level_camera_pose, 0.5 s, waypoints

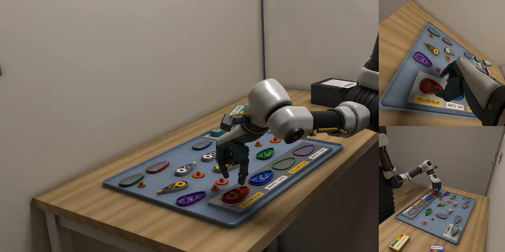R 64 485 1083, 0 100 0, -62 0 78, 21, tips 15 22 124, 15 72 125, 6 44 71, -10 39 65, -21 39 59. Base. Camera 546, -2 31 95, 100 8 0
R516621521500600500438500578021t500500500i500500500m500500500r500500500l500500500 B500500500

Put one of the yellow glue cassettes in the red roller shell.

R482621539500600500446500584025t500497500i500503500m500499503r500501501
